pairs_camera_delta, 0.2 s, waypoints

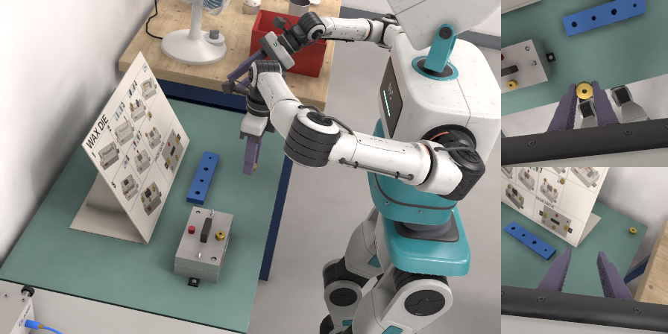R -42 -234 1821, -80 57 16, -31 -63 71, 48. L 0 -5 1593, -13 76 63, 29 -58 76, 27. Base. Camera 1150, 13 -77 -63

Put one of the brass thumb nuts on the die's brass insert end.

R: position x=+0 y=+0 z=+0 rotation rx=+0.0 ry=+0.1 rz=+0.0 | L: position x=-20 y=+22 z=-42 rotation rx=+0.9 ry=-6.9 rz=-5.8 grip=-27 | base forward=+0 left=+0 turn_left=+0.0
